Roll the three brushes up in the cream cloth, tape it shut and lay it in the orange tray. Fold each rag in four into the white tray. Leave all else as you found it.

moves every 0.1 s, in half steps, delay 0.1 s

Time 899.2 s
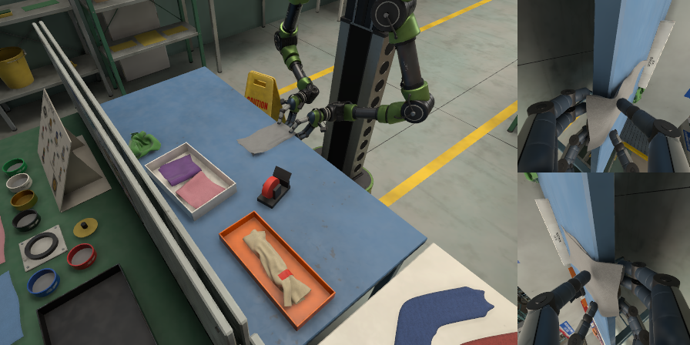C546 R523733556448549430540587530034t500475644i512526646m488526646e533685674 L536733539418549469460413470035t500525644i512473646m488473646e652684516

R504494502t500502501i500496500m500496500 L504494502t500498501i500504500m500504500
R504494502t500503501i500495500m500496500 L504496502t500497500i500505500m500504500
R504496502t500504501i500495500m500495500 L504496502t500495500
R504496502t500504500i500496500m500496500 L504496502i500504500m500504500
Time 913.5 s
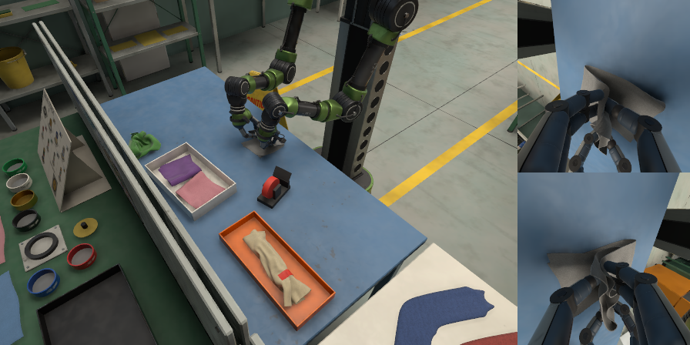C546 R492722525548586515561454564000t500494647i512508648m488507648e524686596 L508722511513586550439546436000t500505642i512492645m488492645e586691529

R495506496502500496500t500512495 L498506497
hold
R500500500500500500500 L500500500
hold
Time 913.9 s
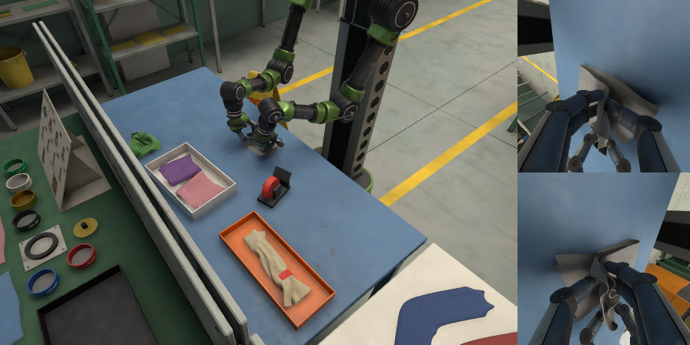C546 R490723524551584519559450563000t500494647i512508648m488507648e522684593 L507723510515584553441551437000t500505642i512492645m488492645e584690528

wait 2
L501498502
R500498500
R496498498 L500498500
R491498494t500510495i500490496m500492496 Lt500491496i500509497m500509496
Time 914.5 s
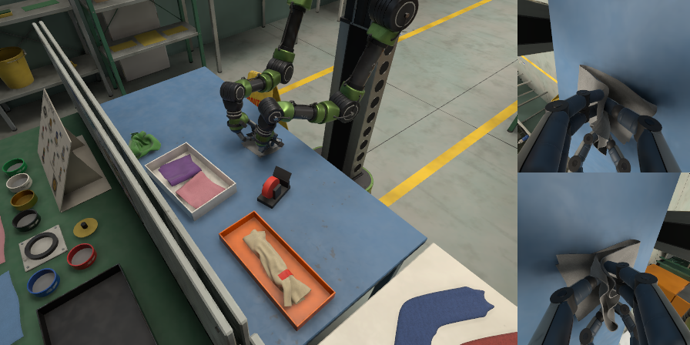C546 R490723524551584519559450563000t500494647i512508648m488507648e522684593 L506723510515584553441550437000t500505642i512492645m488492645e584690528

R490498492t500504497i500495497m500497498 L499498498t500497499i500504499m500504498
R491496494t500497498i500500498m500501498 L500496500t500508502i500496501m500495501
Rt500490499i500507498m500508499 Lt500512503i500493502m500492502
R498494501t500494499i500503499m500504499 L501494502t500515503i500489502m500489502
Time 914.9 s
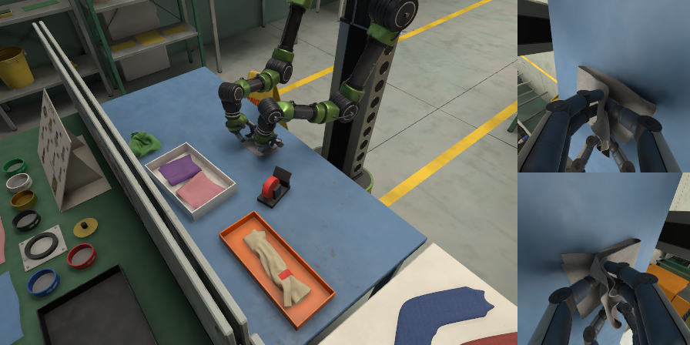C546 R488723522551584519559450563000t500493646i512509648m488507647e520683592 L506723509515584553441550437000t500506643i512492645m488492645e583690528

R501494502t500489500i500510500m500511500 L500494500i500491501m500492501
R500492500t500494500i500505500m500506500 L497492499t500507500i500493500m500494500
R496494498t500492500i500509500m500509500 L496494498t500504500i500495500m500495500
R492494495t500495500 L495494496t500505500i500494500m500494500
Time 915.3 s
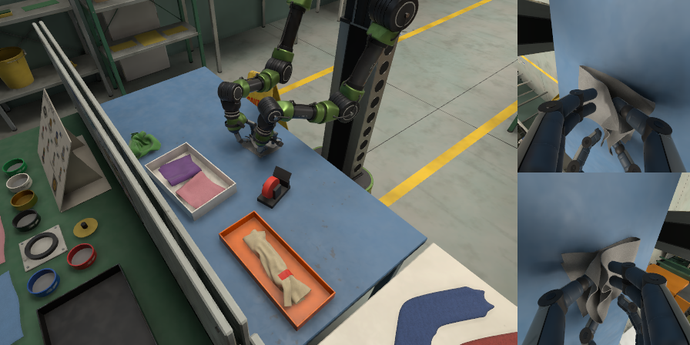C546 R488722522551584519559450563016t500482645i512516647m488516646e520683591 L506722509515584553441550437021t500520646i512482647m488482647e583690527

R489494493t500493500i500507500m500507500 L493494493
R485492491t500494500i500506500m500506500 L488492489t500506500i500494500m500494500
R481490488t500494500i500506500m500506500 L484490482
R477488486i500504500 L481490477
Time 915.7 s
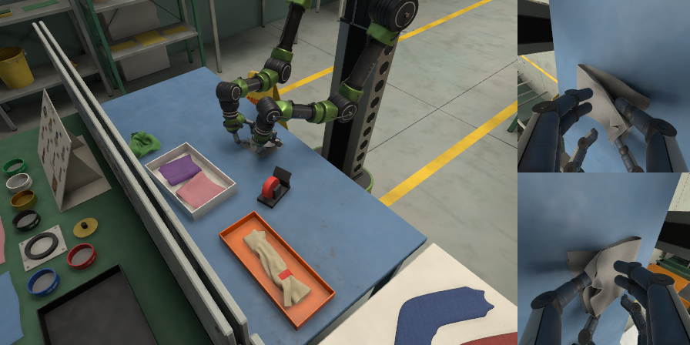C546 R487722521551584519559450563029t500476645i512522647m488522646e519682590 L505721508515584553441550437031t500524646i512476647m488477647e581689526

R473488484 L478488473
R469482482 L477484474
R470478483 L477476474
R473470484 L480470475
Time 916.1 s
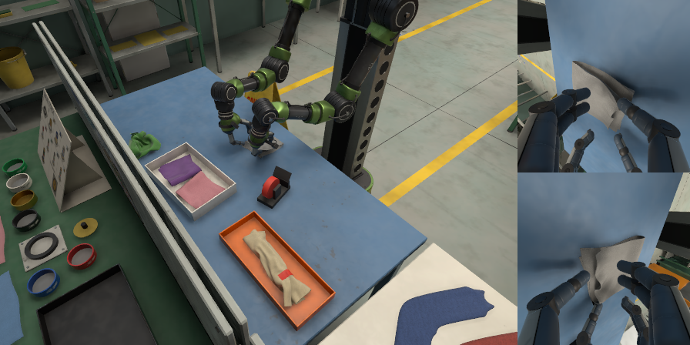C546 R482720518551584519559450563038t500472645i512527647m488527646e515678587 L501720504515584553441551437038t500528646i512473647m488473647e577686523

R477462486 L483462477
R484462489 L487462482
R490474495
hold
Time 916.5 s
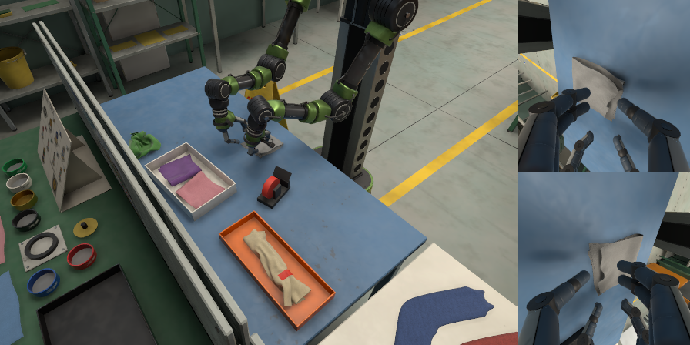C546 R478715515551584519559450563038t500472645i512527647m488527646e512675583 L497715500515584553441551437038t500528646i512473647m488473647e573683520

hold
hold
L501498502
hold
L501496502
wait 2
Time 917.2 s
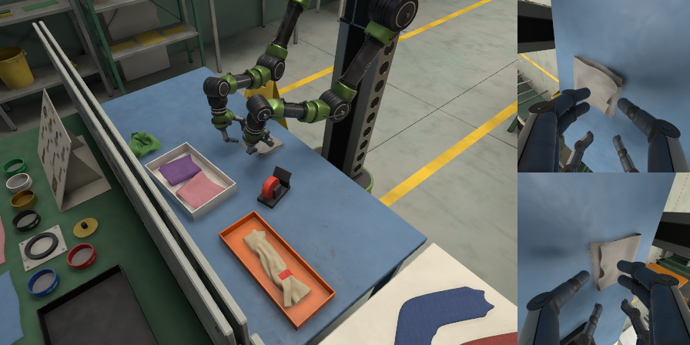C546 R477713515551584519559450563038t500472645i512527647m488527646e511674582 L497713499515584553441550437038t500528646i512473647m488473647e572683520

hold
R503496508499502503500 L502498503498498501500
R503494517497502507500 L505496504494496502500
R504492533493504511500 L506494506489492502500
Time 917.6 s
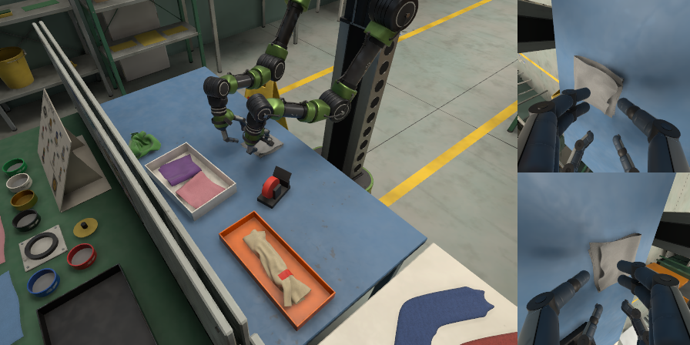C546 R477713515550585519560451563038t500472645i512527647m488527646e511674583 L497712499515584552441550436038t500528646i512473647m488473647e572683520

R508488550490508518500t500499500i500501500m500501500 L507492507486490504500
R510486565487510525500 L508490509482486505500
R512484575486512530500i500502500 L512488511477482505500
R514484579484512531500t500499500i500501500m500501500 L513488513477480505500
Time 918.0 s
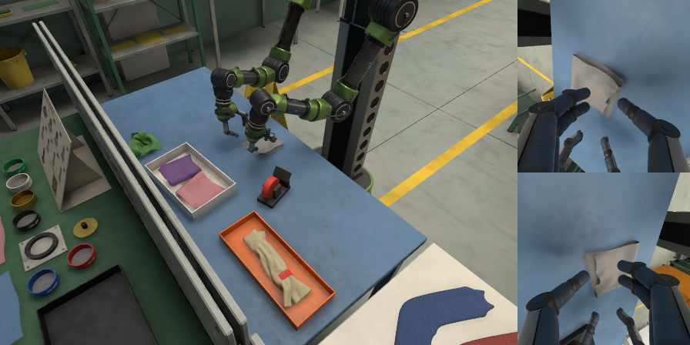C546 R477711523541591511568462563040t500471645i512528647m488528646e516681590 L498711500510589546445543428038t500528646i512473647m488473647e574685522

R516484578483510532500t500499500i500501500m500502500 L510490512477480505500
R521488574484510534500i500501500 L509494514476480503500
R525492569485508533500t500498500i500502500m500502500 L510496515478478502500
R533496564485508533500 L509498518477476501500
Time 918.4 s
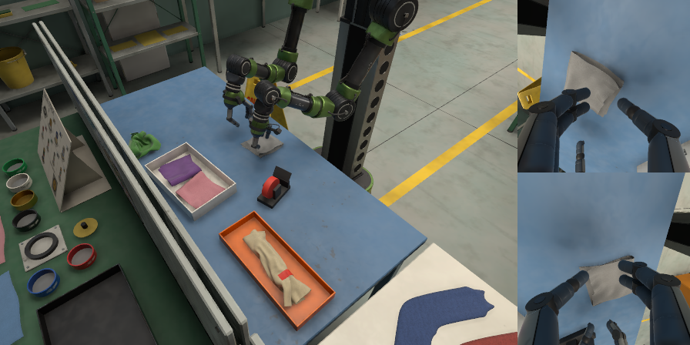C546 R479709534525597500577480561042t500470645i512529647m488529646e527690605 L499710501503594535452532418038t500528646i512473647m488473647e578688527

R540498560486508535500t500498500i500502500m500502500 L509502518478474499500
R547500556485506536500 L508506521479474497500
R549502552485506536500t500498500i500502500m500502500 L507508522479474497500
R551504551485504536500 L507508522479474497500
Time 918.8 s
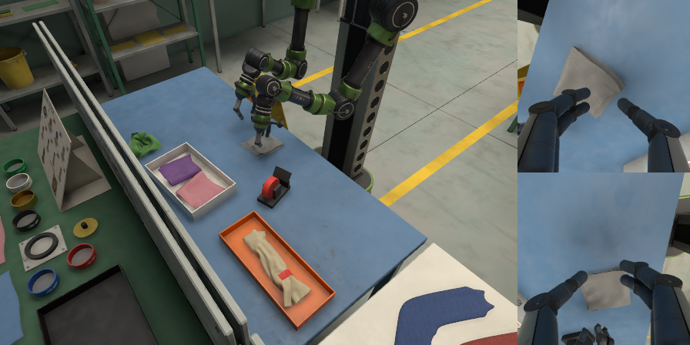C546 R485709546502599489581505558045t500468645i512531647m488531646e541696621 L500711504499598521467520408038t500528646i512473647m488473647e581690532

R553506550486504535500t500498500i500502500m500502500 L507508522480474498500t500501500i500499500m500499500
R553506550486504535500 L507508522482474497500
R554506548485504536500t500498500i500502500m500502500 L507510522482474497500
R555508546485504536500 L507512522483474496500
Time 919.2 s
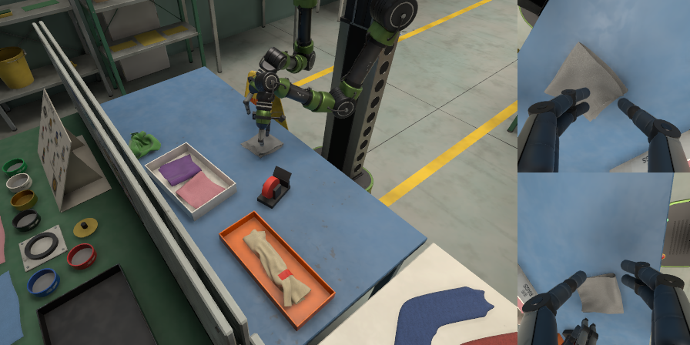C546 R492710553483597482580524555049t500467645i512532647m488532646e554696641 L501712507498599511480510402039t500529646i512472647m488472647e582690535

R557512542483502537500t500498500i500502500m500502500 L506512520483474496500
R560516538482502535500 L506514520486474497500
R562520534481500533500t500498500i500503500m500502500 L505514518489476498500
R564522530481498533500i500502500 L505516518492476498500
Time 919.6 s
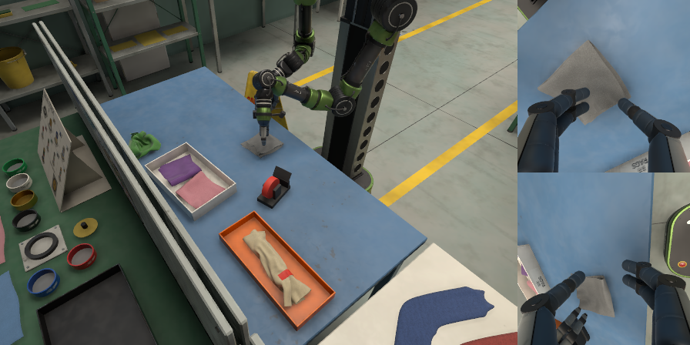C546 R501711560463589473574546550052t500465645i512534647m488534646e558690665 L502714511499600501496501400040t500529646i512472647m488472647e582691538

R565524528480496532500t500498500i500503500m500503500 L503516517494478499500
R566526522478496533500t500498500 L503516517496478498500
R565528520478496533500t500497500i500502500m500503500 L505516516497480499500
R565532513477496531500t500498500 L505518516497482499500
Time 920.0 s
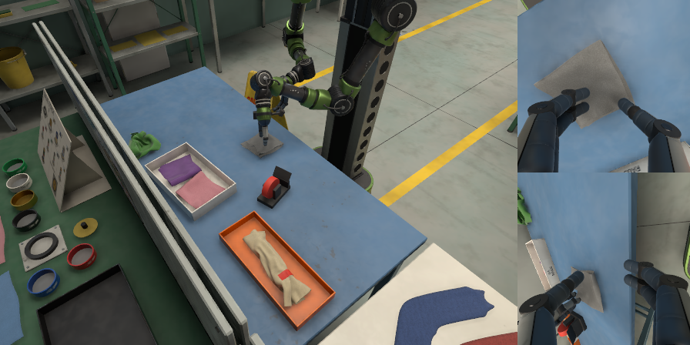C546 R513716566446575462561566543057t500463645i512537647m488537646e543683679 L502718514501600496511496401040t500529646i512472647m488472647e581690540

R562536508479496527500i500501500 L503518512500484500500
R559542500481496526500 L504518510503486501500
R555546494483498522500 L503518508506488501500
R547548489487500517500 L503516505506490501500
